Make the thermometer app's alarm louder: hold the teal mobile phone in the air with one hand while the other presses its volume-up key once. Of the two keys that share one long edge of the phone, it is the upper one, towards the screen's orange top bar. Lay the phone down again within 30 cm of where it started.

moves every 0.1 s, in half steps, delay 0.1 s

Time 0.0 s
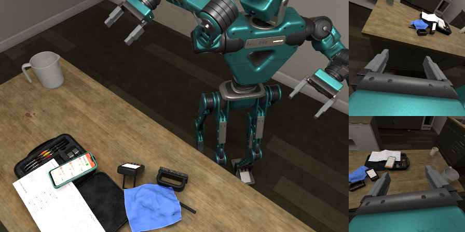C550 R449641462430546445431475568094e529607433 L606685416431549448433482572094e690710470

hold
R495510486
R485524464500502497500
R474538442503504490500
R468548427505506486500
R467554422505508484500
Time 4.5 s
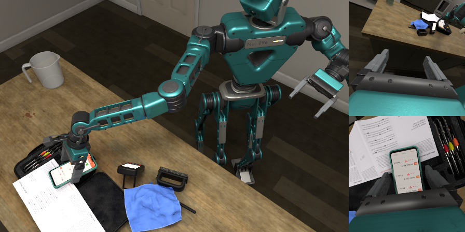C550 R404723379462589475447501585094e495666413 L606685416431549448433482572094e690710470

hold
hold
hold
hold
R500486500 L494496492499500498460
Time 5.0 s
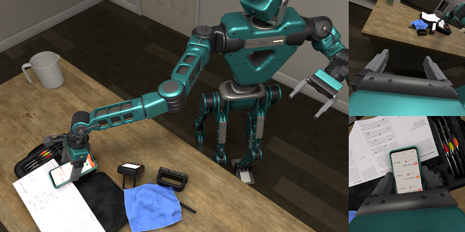C550 R404723379462589475447501585078e495666413 L606685416431549448433482572094e690710470

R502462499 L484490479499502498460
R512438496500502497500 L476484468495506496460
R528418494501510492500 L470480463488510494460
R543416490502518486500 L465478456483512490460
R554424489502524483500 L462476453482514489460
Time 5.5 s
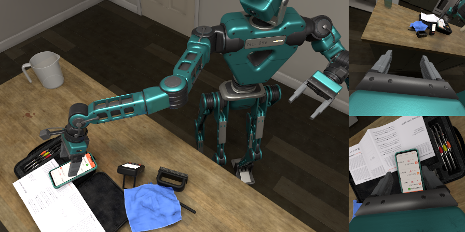C550 R408708378464591477451503587076e499657412 L600681408430549448436489576067e684707458

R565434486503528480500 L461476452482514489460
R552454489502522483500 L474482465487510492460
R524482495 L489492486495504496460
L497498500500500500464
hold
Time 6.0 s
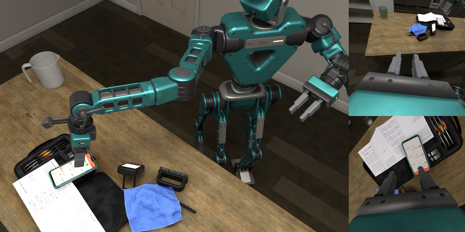C550 R420696375472595484467506594060e503651411 L593677400429549449443502582022e679703450

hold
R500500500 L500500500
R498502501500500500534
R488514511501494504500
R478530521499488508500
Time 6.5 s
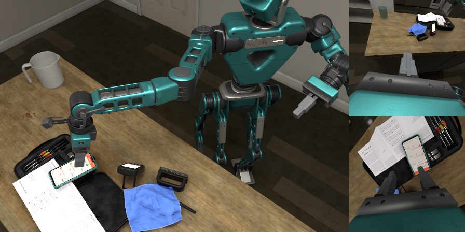C550 R420696375473595484467506594060e503651411 L593677400429548449443502582000e679703450

R468542524497484512500
R462552523498480517500
R462556516498478517500
R466558505499480516500
R472554496500488510500
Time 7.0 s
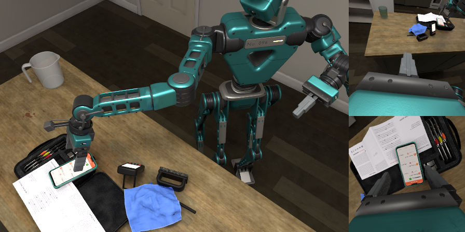C550 R411708381465591477451503587094e502657410 L593677400429548449443502582000e679703450

R478548491
R483540490
R485534494
R490524493
R492518496
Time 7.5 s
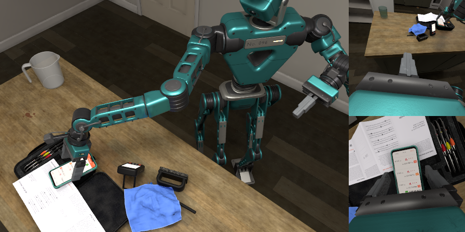C550 R405721379462589476447500585094e496665412 L593677400429548449443502582000e679703450

R498510497
R499502498
hold
hold
R500500500500500500466
hold
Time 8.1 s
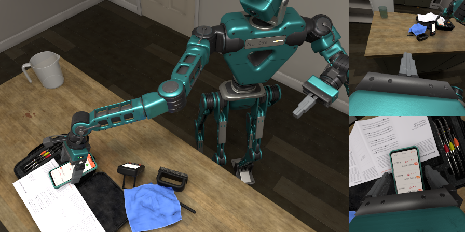C550 R404723378462589475447501585094e495666413 L593677400429548449443502582000e678703450

hold
hold
hold
hold
hold
